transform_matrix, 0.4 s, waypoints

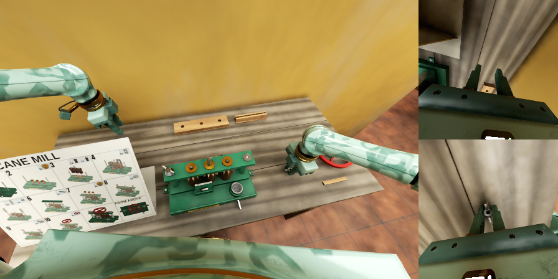R 416 -301 15, -1 -1 -100, -96 -26 1, 17. L 481 359 152, 5 -13 -99, 93 36 0, 32. Base. Camera 125 4 621, 57 4 -82, 6 -100 0
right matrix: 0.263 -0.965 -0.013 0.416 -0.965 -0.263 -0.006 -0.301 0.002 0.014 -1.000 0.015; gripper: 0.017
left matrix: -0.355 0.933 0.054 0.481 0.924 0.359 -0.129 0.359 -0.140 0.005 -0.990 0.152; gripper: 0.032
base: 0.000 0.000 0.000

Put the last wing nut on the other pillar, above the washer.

right matrix: 0.263 -0.965 -0.012 0.415 -0.965 -0.263 -0.005 -0.299 0.002 0.013 -1.000 0.034; gripper: 0.000
left matrix: -0.354 0.934 0.054 0.481 0.925 0.358 -0.128 0.359 -0.139 0.005 -0.990 0.152
